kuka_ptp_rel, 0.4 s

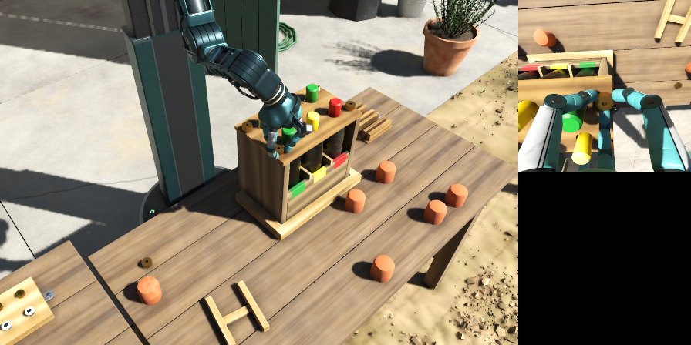R joints 3 25 87 37 -96 118, 539 40 292, 0 0 -100, -38 -93 0, 26, tips 0 -22 151, 19 11 152, -18 11 152. Torso joints 833. Base. Camera 1212 -408 1037, -60 35 -72, 51 86 0

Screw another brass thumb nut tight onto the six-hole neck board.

PTP_REL {A1 -0.11, A2 -0.96, A3 1.69, A4 -0.93, A5 1.62, A6 2.71}
GRIP(7.3)
SET_thumb({thumb_x 0.0, thumb_y 6.4, thumb_z -2.2})
SET_index({index_x -10.5, index_y -5.4, index_z -4.7})
SET_middle({middle_x 10.4, middle_y -5.6, middle_z -4.2})
